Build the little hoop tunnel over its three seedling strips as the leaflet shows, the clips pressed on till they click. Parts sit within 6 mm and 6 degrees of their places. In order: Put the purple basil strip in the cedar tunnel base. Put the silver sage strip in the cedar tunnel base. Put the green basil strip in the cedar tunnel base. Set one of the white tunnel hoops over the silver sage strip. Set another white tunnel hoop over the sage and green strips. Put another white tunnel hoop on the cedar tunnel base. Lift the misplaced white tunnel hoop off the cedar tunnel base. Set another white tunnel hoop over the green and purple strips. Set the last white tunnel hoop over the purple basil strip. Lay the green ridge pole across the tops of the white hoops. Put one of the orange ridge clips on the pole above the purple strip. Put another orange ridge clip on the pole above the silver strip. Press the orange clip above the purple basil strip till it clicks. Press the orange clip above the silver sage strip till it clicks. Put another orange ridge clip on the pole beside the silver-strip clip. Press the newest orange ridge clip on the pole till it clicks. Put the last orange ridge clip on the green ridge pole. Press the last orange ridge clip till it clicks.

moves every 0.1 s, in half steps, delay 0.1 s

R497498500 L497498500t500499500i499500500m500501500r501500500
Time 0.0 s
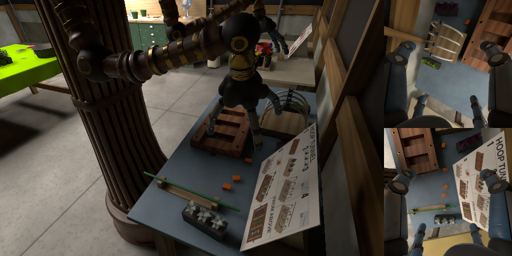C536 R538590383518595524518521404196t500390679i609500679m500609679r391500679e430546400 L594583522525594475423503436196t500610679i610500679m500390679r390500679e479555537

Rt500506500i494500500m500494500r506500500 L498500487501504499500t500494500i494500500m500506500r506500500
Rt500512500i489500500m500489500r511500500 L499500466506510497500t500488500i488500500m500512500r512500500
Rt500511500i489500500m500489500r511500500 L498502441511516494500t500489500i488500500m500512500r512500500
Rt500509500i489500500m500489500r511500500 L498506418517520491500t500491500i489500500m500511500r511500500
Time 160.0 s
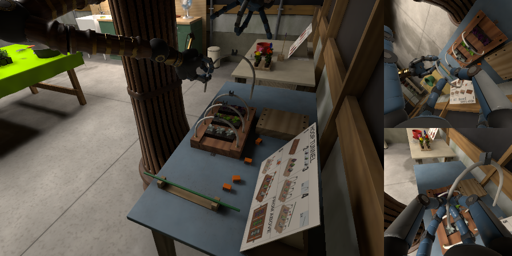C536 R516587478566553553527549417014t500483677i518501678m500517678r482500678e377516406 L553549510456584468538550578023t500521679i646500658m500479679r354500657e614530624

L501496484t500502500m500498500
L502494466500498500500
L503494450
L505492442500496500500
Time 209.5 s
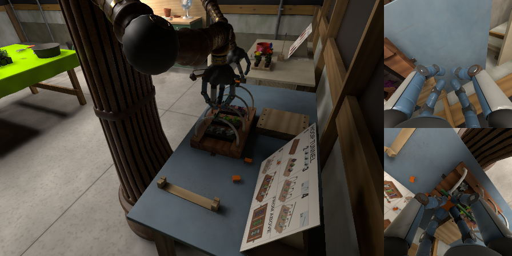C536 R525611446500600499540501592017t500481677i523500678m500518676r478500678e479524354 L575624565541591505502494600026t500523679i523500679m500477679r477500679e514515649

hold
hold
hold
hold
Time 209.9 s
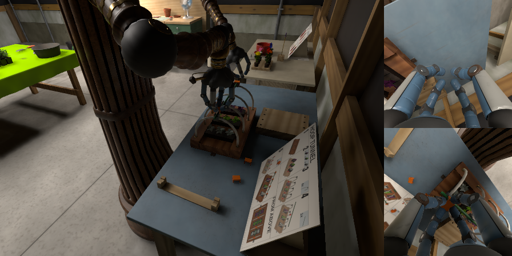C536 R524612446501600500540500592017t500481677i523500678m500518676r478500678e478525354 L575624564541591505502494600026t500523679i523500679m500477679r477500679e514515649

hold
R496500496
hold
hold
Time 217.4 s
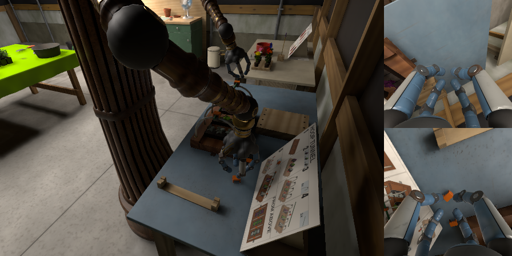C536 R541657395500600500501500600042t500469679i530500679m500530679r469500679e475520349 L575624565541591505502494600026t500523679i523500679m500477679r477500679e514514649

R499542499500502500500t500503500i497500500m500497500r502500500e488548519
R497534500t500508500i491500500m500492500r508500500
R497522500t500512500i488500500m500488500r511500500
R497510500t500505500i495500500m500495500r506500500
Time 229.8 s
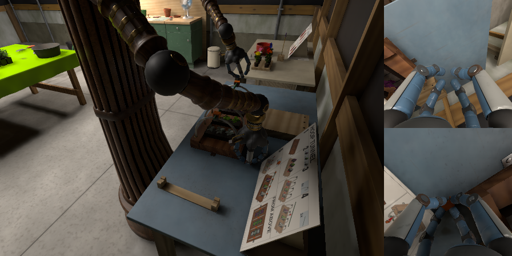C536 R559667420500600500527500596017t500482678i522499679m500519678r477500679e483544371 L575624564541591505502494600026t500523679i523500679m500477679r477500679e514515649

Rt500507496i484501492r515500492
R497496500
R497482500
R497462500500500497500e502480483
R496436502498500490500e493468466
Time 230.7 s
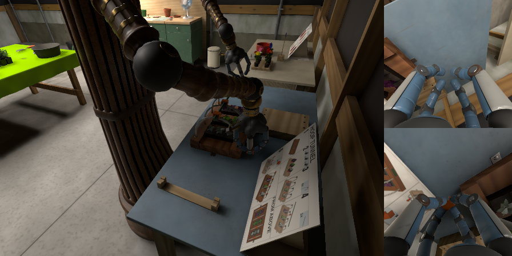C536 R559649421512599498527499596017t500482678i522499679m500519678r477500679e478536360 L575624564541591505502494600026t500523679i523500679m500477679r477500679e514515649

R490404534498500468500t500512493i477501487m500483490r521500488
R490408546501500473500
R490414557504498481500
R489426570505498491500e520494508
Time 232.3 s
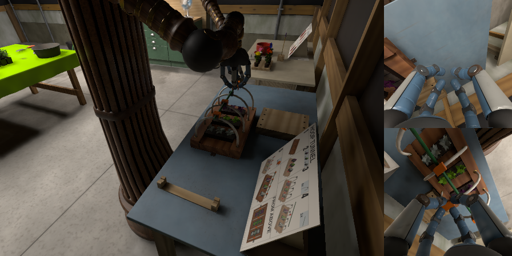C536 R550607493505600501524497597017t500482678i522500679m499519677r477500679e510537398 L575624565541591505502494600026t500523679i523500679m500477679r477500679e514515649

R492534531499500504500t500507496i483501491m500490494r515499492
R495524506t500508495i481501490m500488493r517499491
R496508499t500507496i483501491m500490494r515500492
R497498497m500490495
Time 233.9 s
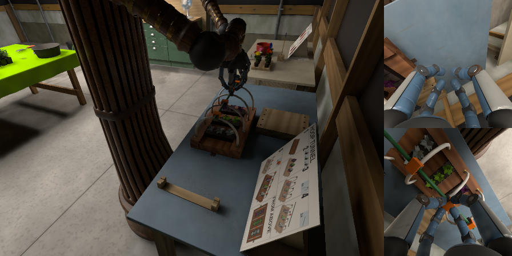C536 R549616500499600501531500595018t500482677i522500679m499519678r477500679e510541403 L575624564541591505502494600026t500523679i523500679m500477679r477500679e514515649

R499502499
hold
hold
Rt500503499i491500496m500495498r508500497
Rt500501500i499500500m500499500r501500500
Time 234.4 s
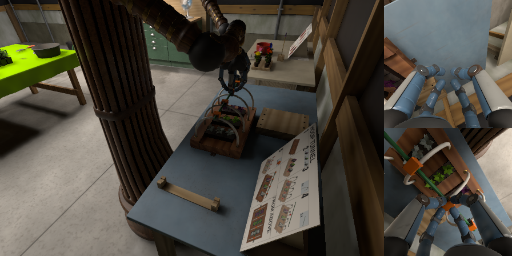C536 R549617500499600501531500595018t500482677i522500679m499519678r477500679e509542403 L575624564541591505502494600026t500523679i523500679m500477679r477500679e514515649

Rt500499500i501500500m500501500r499500500
Rt500499499i501500499m500502499r499500499
Rt500498499i502500499m500502499r498500499
Rt500497500i502500500m500503500r497500500
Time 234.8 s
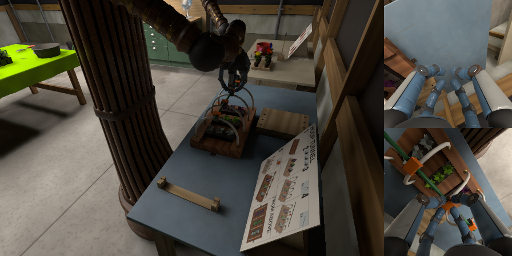C536 R549617500499600501531500595021t500481678i524500680m499521678r475500679e509542403 L575624564541591505502494600026t500523679i523500679m500477679r477500679e514515649

Rt500496500i504500500m500503500r496500500
Rt500496500m500503500r498500500
Rt500496501i502500500m500503501r501500500
Rt500497501m501503501r501500500
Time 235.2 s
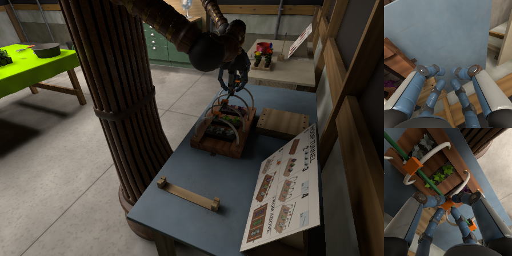C536 R549617500499600501531500595028t500476678i527500679m499524677r471500679e509542403 L575624564541591505502494600026t500523679i523500679m500477679r477500679e514515649

R496496499
R496488499
R497482500t500505500i494500499m500495500r505500500
R499482499t500511500i488500499m500489500r511500500
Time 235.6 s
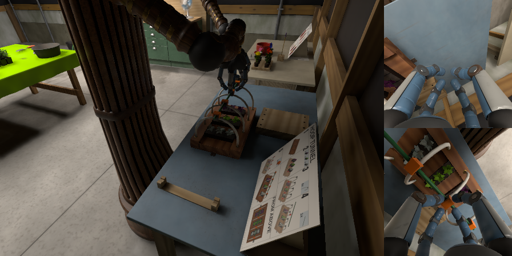C536 R549616500499600501531499595034t500474679i528500679m500527678r473500679e509542403 L575624564541591505502494600026t500523679i523500679m500477679r477500679e514515649

R496488499t500511500i487500500m500489500r512500500
R496492499497500500500i492500500m500492500
Rt500504498i494500497m500494497r507500497
R497496500t500501500i497500500m500498500r502500500
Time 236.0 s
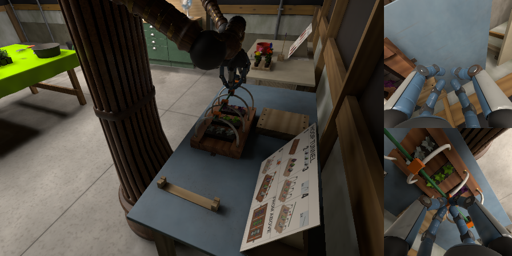C536 R549613500499600500531501595011t500485679i516500679m500516679r484500679e510541403 L575624564541591505502494600026t500523679i523500679m500477679r477500679e514515649

Rt500501499i496500498m500497498r503500498
R496498499500500497500t500506497i490500495m500491495r510500495
R496500499t500501501i499500501m500500501r501500501
Rt500501500i498500499m500499500r501500500
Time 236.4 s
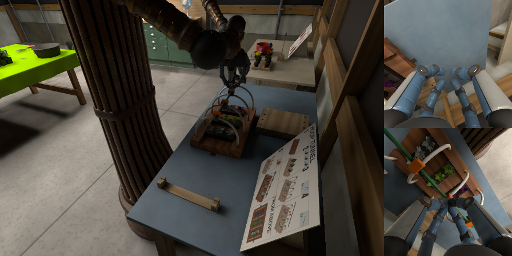C536 R549613500500600499531500595005t500488677i511500677m500512676r489500677e510540404 L575624564541591505502494600026t500523679i523500679m500477679r477500679e514515649

Ri498500499m500498500r501500499
R499502499t500500501i499500500m500501500r500499500
R499504499t500502500i496500499m500497499r503500499
R496506499t500503499
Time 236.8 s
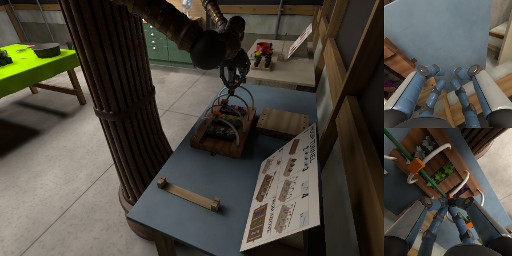C536 R549614500500600499531500595007t500487679i512500679m500513678r487500678e510541404 L575624564541591505502494600026t500523679i523500679m500477679r477500679e514515649

R496506499t500502499i498500499m500499500r501500500
R496506499t500501500i501500500m500499501r500500501
R499506499
R499510499
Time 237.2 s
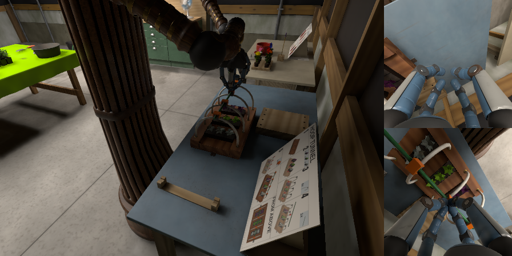C536 R549615500500600500531500595007t500487679i512500678m500514679r488500678e510541404 L575624564541591505502494600026t500523679i523500679m500477679r477500679e514515649

R496512499
R496516499m500499499
R496518499
Ri500500501r499500501
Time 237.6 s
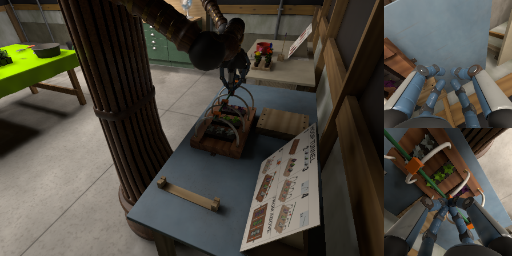C536 R549615500501600500531500595007t500487679i512500678m500513679r488500678e510542404 L575624564541591505502494600026t500523679i523500679m500477679r477500679e514515649

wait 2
R497506497t500495499i507500501m500504499r493500501e504494501
R497494497t500489500i514500501m500509499r486500501
R497484500t500491500i516500501m500509500r484500501
R494470500501500499500t500499500i506500501m500502501r494500501
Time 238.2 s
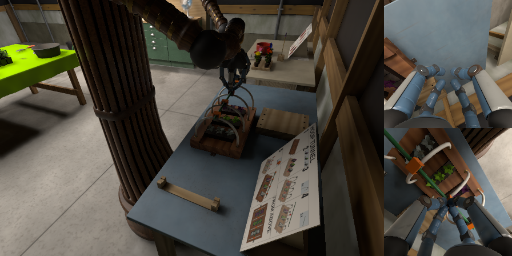C536 R549615500500600499531500595014t500483679i516500678m500516678r484500678e510540404 L575624564541591505502494600026t500523679i523500679m500477679r477500679e514515649

R487454496505500491500t500497500i503500500m500504501r497500500
R478440491508500483500t500492500i505500500m500508500r495500500
R457436481512500476500t500488500i508500500m500511500r492500500
R437440474515500473500i507500500m500509500r493500500
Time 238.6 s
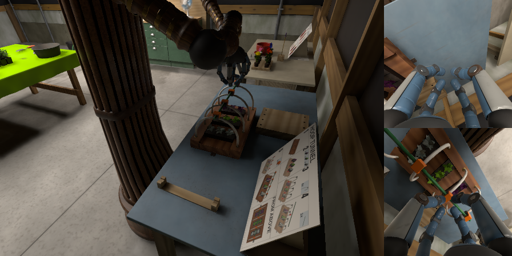C536 R547606500507600503531495595028t500476679i525500679m500523679r475500679e509539399 L575624565541591505502494600026t500523679i523500679m500477679r477500679e514515649

R423446468515500473500e451506426
R418454467512500476500
R427464472509500481500
R444472480507500487500
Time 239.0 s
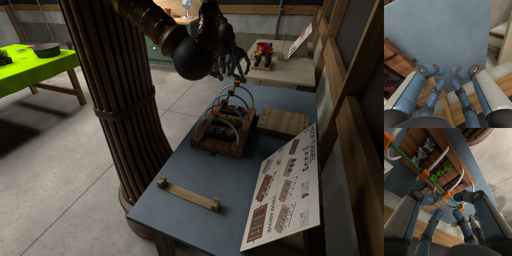C536 R533594494527595513528479594045t500468679i532500679m500532679r468500679e498541383 L575624564541591505502494600026t500523679i523500679m500477679r477500679e514515649

R469486490503500494500
hold
hold
R499500499500500500500
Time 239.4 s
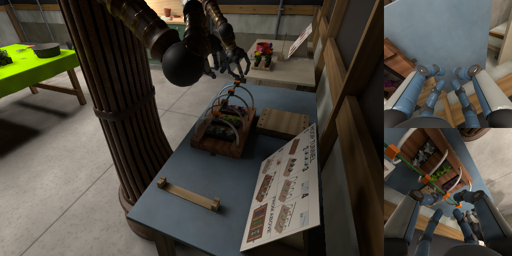C536 R526590492533593516527474593045t500468679i532500679m500532679r468500679e493542378 L575624565541591505502494600026t500523679i523500679m500477679r477500679e514515649

hold
R494498497
L497496500t500503500i502500500m500497500r498500500
L496484510t500508500i508500500m500492500r492500500
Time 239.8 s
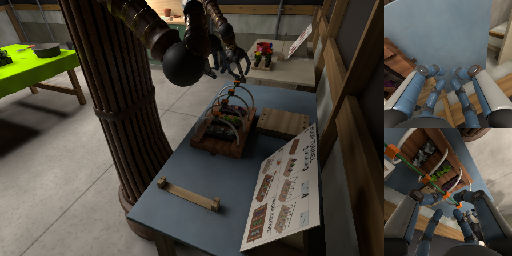C536 R526590492533593516527474593045t500468679i532500679m500532679r468500679e493542378 L575624564541591505502494600026t500523679i523500679m500477679r477500679e514515649

L494470521t500509500i509500500m500491500r491500500
L493452534
L490440543
L490434548
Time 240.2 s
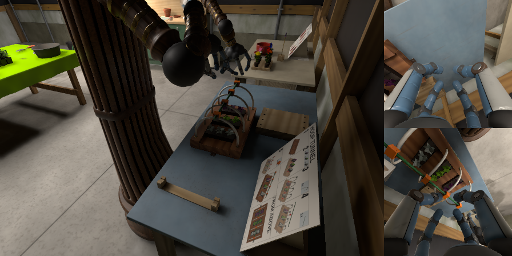C536 R526590492533593516527474593045t500468679i532500679m500532679r468500679e493542378 L575616570541591505502494600044t500532679i531500679m500469679r469500679e509504654

L490436546
L493448537
L492464526e496438507
L496480513e510456501
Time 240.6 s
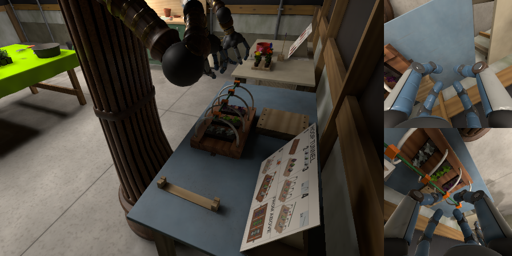C536 R526590492533593516527474593045t500468679i532500679m500532679r468500679e493542378 L573604579541591505502494600045t500532679i532500679m500468679r468500679e504489658

L497492503e510480498
Le504498498
hold
hold
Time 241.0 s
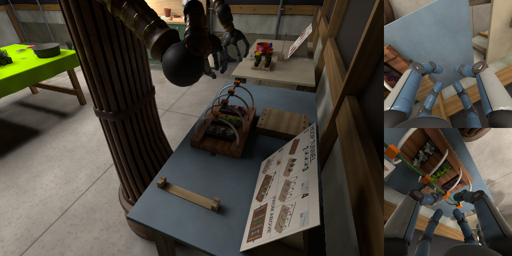C536 R526590492533593516527474593045t500468679i532500679m500532679r468500679e493541378 L573603581541591505502494600045t500532679i532500679m500468679r468500679e505486658

hold
hold
hold
hold
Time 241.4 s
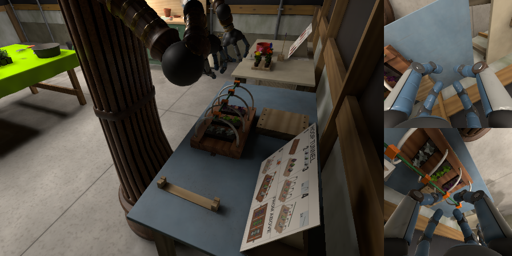C536 R526590492533593516527474593045t500468679i532500679m500532679r468500679e493541378 L573603581541591505502494600045t500532679i532500679m500468679r468500679e505486658

hold
hold
hold
hold
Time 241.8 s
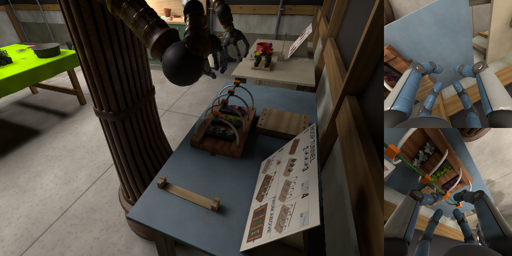C536 R526590492533593516527474593045t500468679i532500679m500532679r468500679e493541378 L573603581541591505502494600045t500532679i532500679m500468679r468500679e505486658

hold
hold
hold
hold
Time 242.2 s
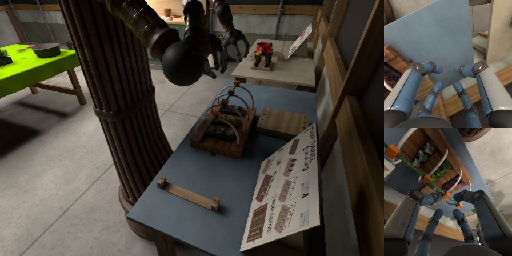C536 R526590492533593516527474593045t500468679i532500679m500532679r468500679e493541378 L573603581541591505502494600045t500532679i532500679m500468679r468500679e505486658

done
